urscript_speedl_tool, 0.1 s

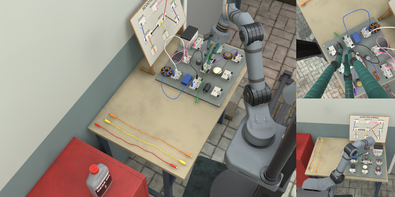R 234 1463 1270, -30 92 -24, -92 -22 32, 19. Base. Camera 1653, -5 82 57, 100 6 0

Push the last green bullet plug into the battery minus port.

speedl(in_tool([0.119, 0.007, 0.204, 0.48, 0.18, 1.06]), a=5)
rq_move(218)
set_base([0.000, 0.000, 0.00])
